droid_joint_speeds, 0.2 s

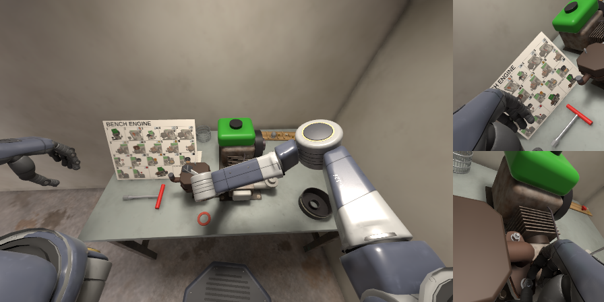R joints -8 87 -113 90 57 -90 137, 426 52 107, 3 6 -100, 86 -51 -1, 3, tips 18 33 106, 18 60 108, 7 43 73, -10 40 65, -21 39 59. L joints 98 68 -33 111 90 -113 -8, 296 436 361, 0 -1 -100, -99 17 0, 35, tips 15 -22 124, 21 -72 126, 4 -72 125, -13 -73 121, -28 -74 110. Torso joints 559. Base. Head 5 47. Camera 112 8 680, 68 5 -73, 8 -100 0

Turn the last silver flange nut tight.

[0.24, 0.08, -0.14, 0.33, -0.35, 0.47, -0.54, 1.00, 0.003, 0.028, -0.016, 0.005, -0.026, -0.016, 0.000, -0.001, -0.020, 0.000, -0.001, -0.020, 0.004, -0.004, -0.016, 0.01, -0.03, -0.01, 0.01, -0.02, 0.00, -0.03, 0.63, 0.000, 0.000, 0.000, 0.000, 0.000, 0.000, 0.000, 0.000, 0.000, 0.000, 0.000, 0.000, 0.000, 0.000, 0.000, 0.008, 0.000, 0.000, 0.00, 0.00, 0.00]
